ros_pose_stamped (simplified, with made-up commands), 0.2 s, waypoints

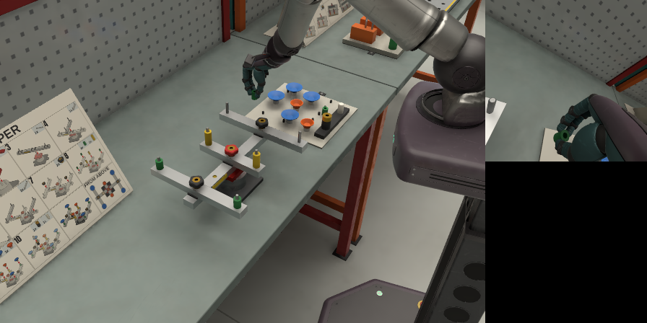R 566 -212 116, 0 0 -100, 84 -54 0, 9, tips 15 33 124, 23 57 125, 6 58 125, -10 42 56, -22 42 51. Base. Camera 165 952 909, 27 -71 -65, -94 -35 0
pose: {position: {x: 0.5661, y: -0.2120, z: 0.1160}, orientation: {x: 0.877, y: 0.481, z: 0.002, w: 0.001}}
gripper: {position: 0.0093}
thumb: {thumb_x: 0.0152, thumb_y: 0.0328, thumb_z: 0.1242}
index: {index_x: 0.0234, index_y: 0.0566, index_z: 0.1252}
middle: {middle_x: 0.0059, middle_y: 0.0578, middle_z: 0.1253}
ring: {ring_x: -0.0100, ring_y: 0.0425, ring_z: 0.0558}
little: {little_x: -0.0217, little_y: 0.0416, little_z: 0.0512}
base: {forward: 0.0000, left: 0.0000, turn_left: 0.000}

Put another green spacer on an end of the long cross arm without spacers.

pose: {position: {x: 0.5862, y: -0.1569, z: 0.1545}, orientation: {x: 0.886, y: 0.464, z: 0.001, w: -0.003}}
gripper: {position: 0.0000}
thumb: {thumb_x: 0.0162, thumb_y: 0.0441, thumb_z: 0.1211}
index: {index_x: 0.0224, index_y: 0.0523, index_z: 0.1236}
middle: {middle_x: 0.0058, middle_y: 0.0532, middle_z: 0.1238}
ring: {ring_x: -0.0104, ring_y: 0.0423, ring_z: 0.0559}
little: {little_x: -0.0208, little_y: 0.0404, little_z: 0.0524}
base: {forward: 0.0000, left: 0.0001, turn_left: 0.000}
